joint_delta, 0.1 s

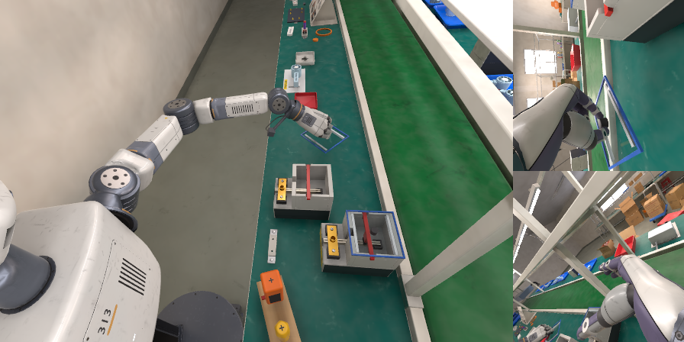R joints 38 46 -7 119 -106 52 -100, 555 -171 387, 20 97 -16, 98 -19 7, 96, tips 15 -12 123, 21 106 124, 4 106 125, -13 107 122, -28 104 102. L joints 60 73 -58 78 96 -38 -76, 655 525 136, 56 37 -74, -55 84 0, 5, tips 15 -31 124, 16 -61 126, 7 -43 68, -10 -42 60, -21 -40 55. Torso joints 591. Camera 419 -144 774, -3 65 -76, 99 -10 -12

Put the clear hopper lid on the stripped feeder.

L493552535602591441424495t501495499i500504498m500500501r500501501l500500500
